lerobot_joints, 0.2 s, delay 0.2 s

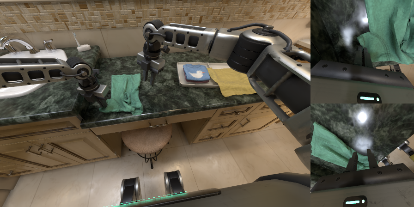R joints 89 15 -91 67 -86 82 94, 542 -38 99, 2 13 -99, -68 -73 -11, 28. L joints 95 40 -113 93 -89 67 33, 485 194 20, 6 -2 -100, -35 -94 0, 3. Torso joints 316. Base. Head -8 50. Camera 116 -11 429, 64 -9 -77, -14 -99 0
{"right_j1.pos": 89.5, "right_j2.pos": 14.9, "right_j3.pos": -90.7, "right_j4.pos": 66.5, "right_j5.pos": -86.4, "right_j6.pos": 82.2, "right_j7.pos": 94.2, "right_grip.pos": 26, "left_j1.pos": 95.0, "left_j2.pos": 40.0, "left_j3.pos": -113.4, "left_j4.pos": 93.3, "left_j5.pos": -89.4, "left_j6.pos": 66.5, "left_j7.pos": 32.5, "left_grip.pos": 3, "t1.pos": 315.5, "forward.pos": 0.0, "left.pos": 0.0, "turn_left.pos": 0.0, "pan.pos": -8.0, "tilt.pos": 50.0}

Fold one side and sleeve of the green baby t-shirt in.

{"right_j1.pos": 89.4, "right_j2.pos": 11.6, "right_j3.pos": -92.4, "right_j4.pos": 67.8, "right_j5.pos": -89.2, "right_j6.pos": 81.7, "right_j7.pos": 83.0, "right_grip.pos": 29, "left_j1.pos": 95.0, "left_j2.pos": 40.0, "left_j3.pos": -113.4, "left_j4.pos": 93.3, "left_j5.pos": -89.4, "left_j6.pos": 66.5, "left_j7.pos": 32.5, "left_grip.pos": 1, "t1.pos": 315.5, "forward.pos": 0.0, "left.pos": -0.1, "turn_left.pos": 0.0, "pan.pos": -8.0, "tilt.pos": 50.1}
